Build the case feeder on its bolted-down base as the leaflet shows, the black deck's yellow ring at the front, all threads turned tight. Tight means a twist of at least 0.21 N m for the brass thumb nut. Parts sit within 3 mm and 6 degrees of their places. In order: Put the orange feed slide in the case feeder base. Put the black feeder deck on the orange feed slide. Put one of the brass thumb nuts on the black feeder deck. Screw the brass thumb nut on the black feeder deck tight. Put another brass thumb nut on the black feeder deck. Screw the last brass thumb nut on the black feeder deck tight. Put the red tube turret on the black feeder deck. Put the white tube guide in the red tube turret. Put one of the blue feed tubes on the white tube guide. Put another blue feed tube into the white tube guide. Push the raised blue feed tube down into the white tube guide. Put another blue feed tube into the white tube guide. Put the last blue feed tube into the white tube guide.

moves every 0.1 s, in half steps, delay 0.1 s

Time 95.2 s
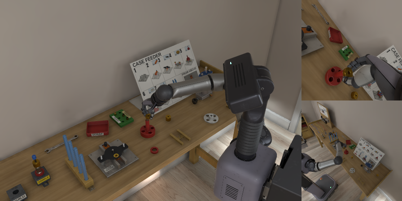C537 R488736537500600501431500573024t513521604i520558606m505558605r492536547e579688532

R459536440500468500500
R470530456498476500500
R482518472498484502500
R490508484
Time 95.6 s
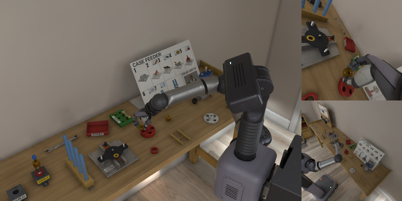C537 R480743526500600501417500556024t513521604i520558606m505558605r492536547e573689531

hold
hold
hold
B501499501
B506495510
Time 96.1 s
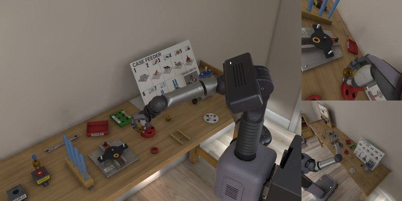C537 R479744524499600500415500553024t513521604i520558606m505558605r492536547e572689531

B515488527
B525481545
B532476557
B534475560
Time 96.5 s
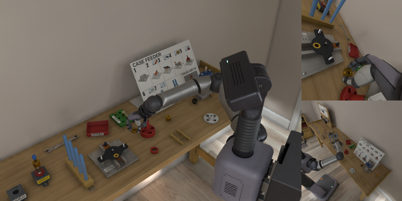C537 R470743523499600500412499547024t513521604i520558606m505558605r492536547e562689537

B531477556
B525481545
B515488528
hold
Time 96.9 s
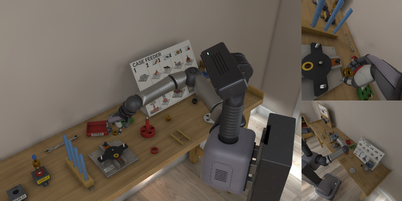C537 R449744520500600499405500532024t513521604i520558606m505558605r492536547e538689548

hold
hold
hold
hold
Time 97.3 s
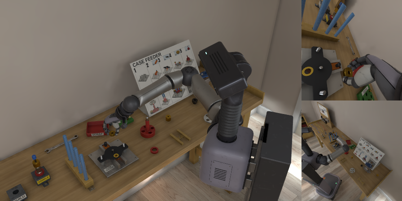C537 R448743519499600500405499530024t513521604i520558606m505558605r492536547e536689549

hold
hold
hold
R494498482500492500500
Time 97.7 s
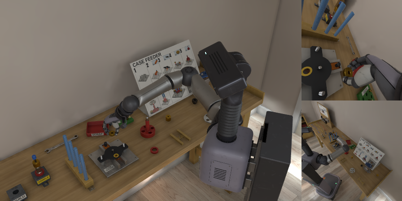C537 R447744519499600500405500531024t513521604i520558606m505558605r492536547e536689549

R488500464500484500500
R477502440500470500500
R471504422502462500500
R465504412502456500500e452506470
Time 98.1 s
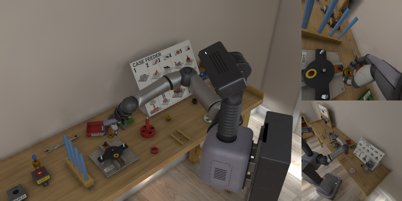C537 R445744515500600499403500522024t513521604i520558606m505558605r492536547e533689548

R465506408500456500500e452508468
R467506418500460500500e456512470
R473508430500466500500
R482510452500476500500
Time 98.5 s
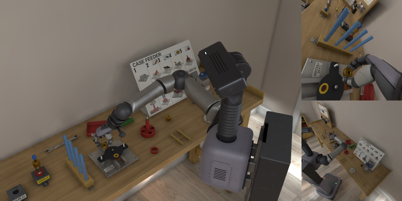C537 R439745500500600500400500497024t513521604i520558606m505558605r492536547e525690542

R490514468500486500500
hold
Ri500493498
R502500496500498502500
